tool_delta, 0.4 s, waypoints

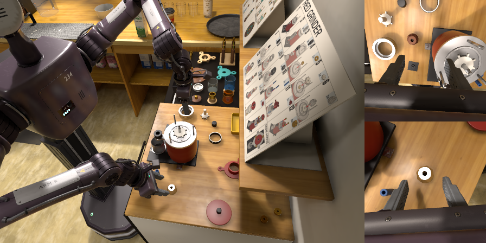R -131 785 364, 48 86 17, 34 0 -94, 57. L -23 649 640, 7 100 -1, -16 0 -99, 67. Base. Camera 856, -6 76 65, 100 7 0

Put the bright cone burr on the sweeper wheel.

R495499528501501499500 L534358514504512470500 B500500500
